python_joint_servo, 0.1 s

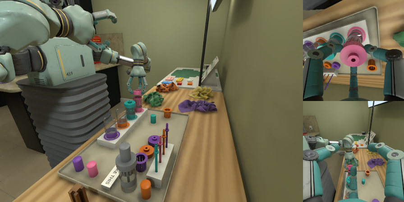R joints 72 60 -45 119 -44 51 -117, 399 -104 474, 0 100 0, 86 0 -51, 71, tips 0 -43 146, 38 22 147, -38 22 146. L joints 58 47 -47 135 -140 131 134, 364 176 154, 4 -24 -97, -21 95 -24, 53, tips 0 34 146, 30 -17 146, -30 -17 146. Torso joints 404. Base. Camera 739 -537 431, -35 85 -39, 93 37 -2
right.servo_j([1.259, 1.053, -0.794, 2.071, -0.761, 0.883, -2.047])
right.gripper.move(0.071)
right.move_thumb(0.000, -0.043, 0.146)
right.move_index(0.038, 0.022, 0.147)
right.move_middle(-0.038, 0.022, 0.146)
left.servo_j([1.017, 0.821, -0.815, 2.361, -2.444, 2.289, 2.347])
left.gripper.move(0.053)
left.move_thumb(0.000, 0.034, 0.146)
left.move_index(0.030, -0.017, 0.146)
left.move_middle(-0.030, -0.017, 0.146)
torso.move(0.404)
base.move(0.000, 0.000, 0.000)

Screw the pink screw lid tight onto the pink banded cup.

right.gripper.move(0.072)
right.move_thumb(0.000, -0.044, 0.146)
left.servo_j([1.006, 0.816, -0.823, 2.360, -2.457, 2.281, 2.350])
left.gripper.move(0.038)
left.move_thumb(0.000, 0.013, 0.138)
left.move_index(0.002, -0.001, 0.132)
left.move_middle(-0.003, -0.002, 0.133)
